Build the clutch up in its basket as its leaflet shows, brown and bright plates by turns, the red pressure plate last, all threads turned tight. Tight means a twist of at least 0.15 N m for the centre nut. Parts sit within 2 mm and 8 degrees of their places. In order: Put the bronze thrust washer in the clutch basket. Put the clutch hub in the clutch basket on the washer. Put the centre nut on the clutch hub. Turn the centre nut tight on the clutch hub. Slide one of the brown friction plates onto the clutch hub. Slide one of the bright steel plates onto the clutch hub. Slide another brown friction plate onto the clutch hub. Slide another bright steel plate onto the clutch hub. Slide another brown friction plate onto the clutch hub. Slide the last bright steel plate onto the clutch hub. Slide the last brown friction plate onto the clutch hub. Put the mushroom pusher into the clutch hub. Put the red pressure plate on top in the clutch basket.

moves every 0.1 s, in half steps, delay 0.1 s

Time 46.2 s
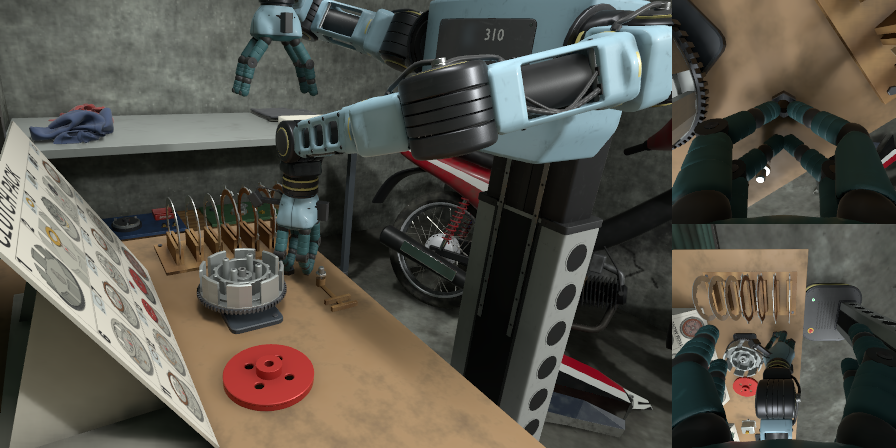C522 R476518468500600500587500549112t519434631i519566631m481566631r481434631e485484541 L491589435500600500525500597005t519510629i519489629m481494630r481506630e533512375

Lt500497499i500506498m500511495r500489495
Lt500496498i500508497m500512494r500488494
Lt500495498i500509496m500514493r500487493
Lt500494498i500510496m500515493r500485493
Li500511495m500516492r500484492
Lt500493497i500512495m500517491r500483491
Lt500492496i500514494m500518490r500482490
L504494499t500491496i500515493m500519489r500481489
L504480499i500516492m500520488r500480488
L502454500t500489495i500517491m500521487r500479487
L502422500
L500404498500492500500
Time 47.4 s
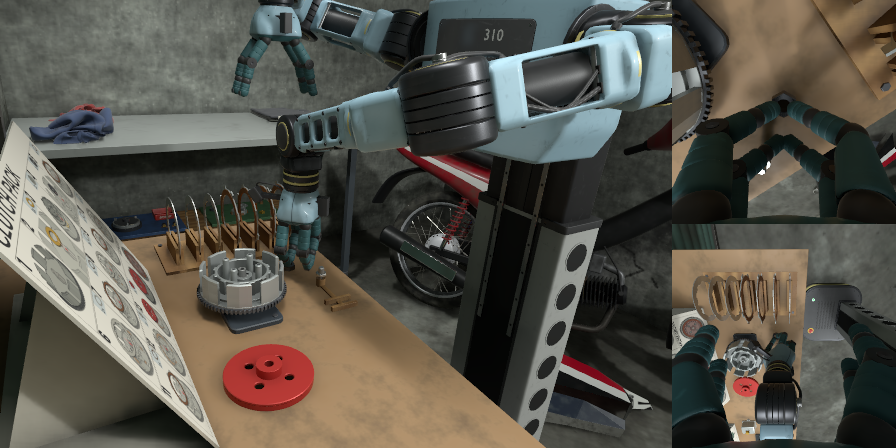C522 R476518468500600500587500549112t519434631i519566631m481566631r481434631e485485541 L491582435500600500525500597005t519510629i519489629m481495630r481505630e533509374

L499404494500482500500
L495420491500466500500
L492440487500452500500
L489458481500434500500
L485470478500418500500
